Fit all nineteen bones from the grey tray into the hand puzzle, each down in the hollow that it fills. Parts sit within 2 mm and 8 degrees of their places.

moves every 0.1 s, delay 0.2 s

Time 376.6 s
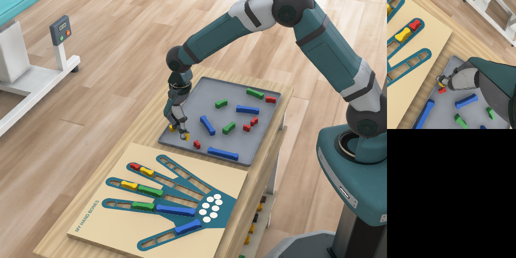C539 R493736529550580466434560545000t546544620i521545620m505541564e555625512

R491503478500510500500
R495503486500506500500
R497502492500504500500
R498502495
R499502497500501500500
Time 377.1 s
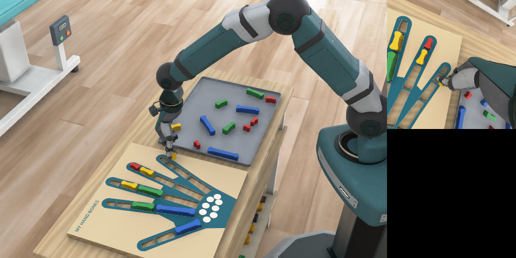C539 R486738512540580455447560560000t546544620i521545620m505541564e552625505

R499503498
hold
R500502500
R500501500
hold
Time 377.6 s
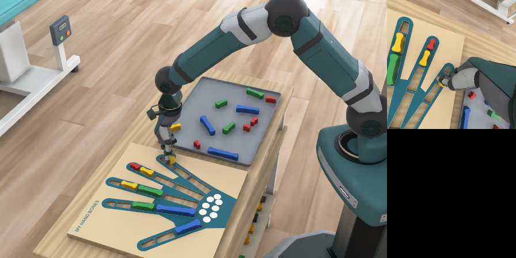C539 R485739510539580454449560561000t546544620i521545620m505541564e552626504

hold
R501501502500501500500
R501502504
R501503502
R500503499
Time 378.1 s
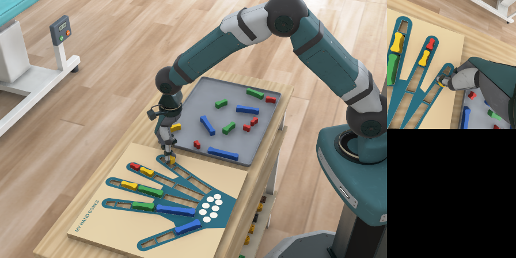C539 R486740511539580454449560562000t546544620i521545620m505541564e551626505

R499503498
R499504499
R500504499
R500504499
R500504500
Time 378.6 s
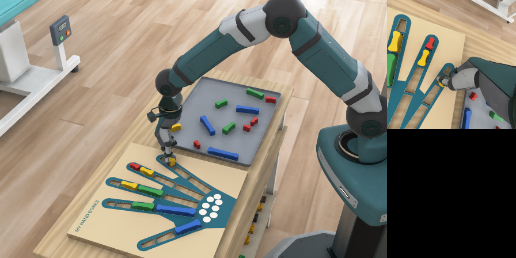C539 R486742511539580454449560562000t546544620i521545620m505541564e551627505

R500504500
R500504500
R500504500
R500503500
hold
